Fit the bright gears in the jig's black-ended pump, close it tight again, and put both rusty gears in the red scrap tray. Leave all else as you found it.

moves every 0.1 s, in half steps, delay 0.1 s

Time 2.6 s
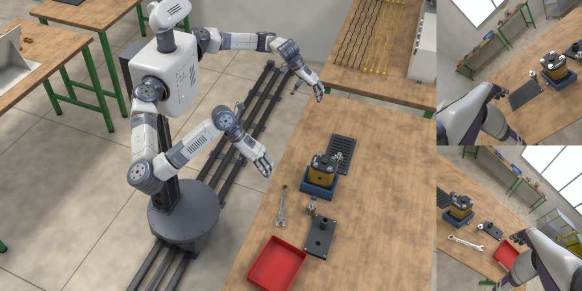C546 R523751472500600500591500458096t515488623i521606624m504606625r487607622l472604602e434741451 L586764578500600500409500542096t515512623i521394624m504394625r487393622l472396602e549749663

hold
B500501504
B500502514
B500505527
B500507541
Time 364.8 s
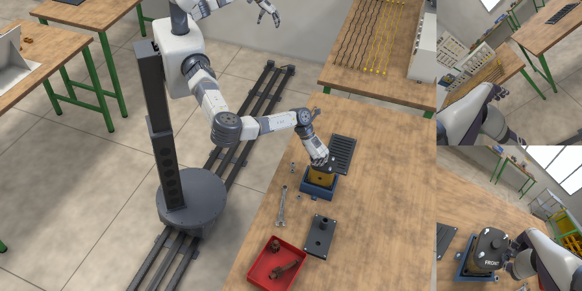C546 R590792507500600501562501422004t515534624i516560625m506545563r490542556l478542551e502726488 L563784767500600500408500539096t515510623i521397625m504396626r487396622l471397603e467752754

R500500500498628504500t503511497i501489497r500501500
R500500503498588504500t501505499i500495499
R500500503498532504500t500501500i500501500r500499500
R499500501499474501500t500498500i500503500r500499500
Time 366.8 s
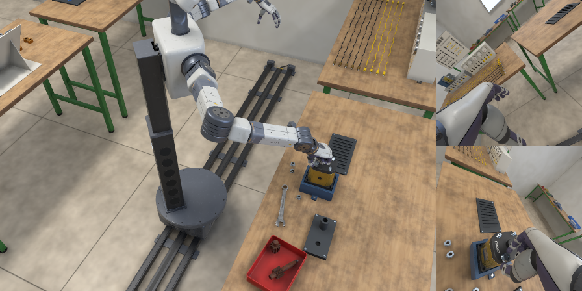C546 R590792507499600500590501544011t515528624i515566625m507542572r490541565l478540559e493717486 L563784767500600500408500539096t515510623i521397625m504396626r487396622l471397603e467752754

R503500503500404500500
R501500501500388500500t500504500i501495500m500501501
R501500501503394500500
R500502500501414501500t500504500i500495500
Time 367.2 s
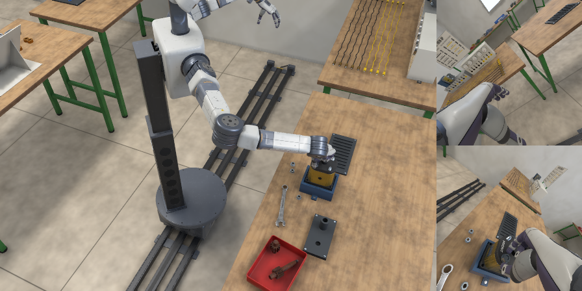C546 R590792508500600500546500589010t515529624i515565626m507543573r490540566l479539560e503728488 L563784767500600500408500539096t515510623i521397625m504396626r487396622l471397603e467752754

R500502500499442501500t500499500
R497500500499464501500t500504499i500495499l500500499
R497500500499484501500t501510497i502490496m500500497r500500497l500500498
Rt501514496i502487495l501500497
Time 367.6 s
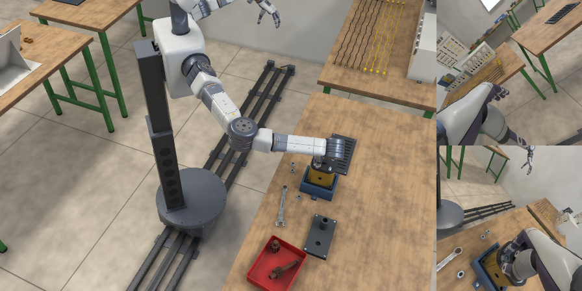C546 R590792508500600501502499600006t515531624i515561626m507543574r490540566l479539560e514736493 L563784767500600500408500539096t515510623i521397625m504396626r487396622l471397603e467752754

Rm500500497r500500497
Rt501513496i502488496m500500497r500500497l501501497
Rm500500497
Rm500500497r500500497l500500498
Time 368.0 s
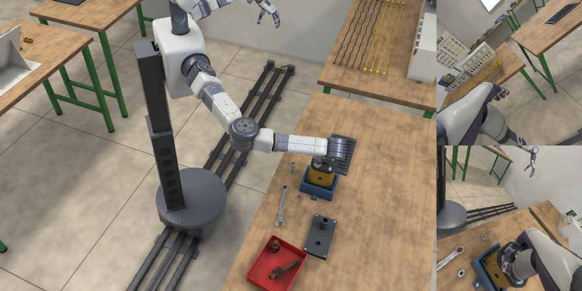C546 R590792508500600500500500600004t515532624i516559625m507544570r490540562l479539556e515736494 L563784767500600500408500539096t515510623i521397625m504396626r487396622l471397603e467752754

Rm500500497r500501497l500500498
R499500499
Rm500500497r500501498l500501498
hold
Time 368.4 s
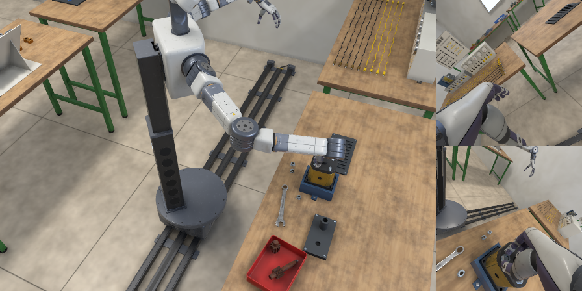C546 R590792508500600500500500600004t515533624i516560625m507544567r490540559l479539554e515736494 L563784767500600500408500539096t515510623i521397625m504396626r487396622l471397603e467752754

hold
R499498499500502500500m500501498r500501499l500501499
R499498499500508500500
R499500499500532500500
